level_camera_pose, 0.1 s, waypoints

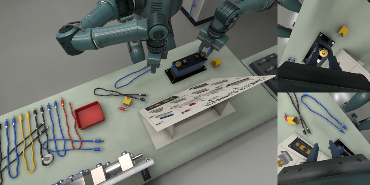R 47 520 355, 0 100 -1, 18 0 98, 35. L 292 557 453, 0 100 0, 70 0 -72, 30. Base. Camera 667, -3 91 41, 100 4 0
R512630339500600499518500598035 L573639363500600500570500428030 B500500500

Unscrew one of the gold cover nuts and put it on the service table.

R512630339501600500517500599036 L573639363500600500570500429000
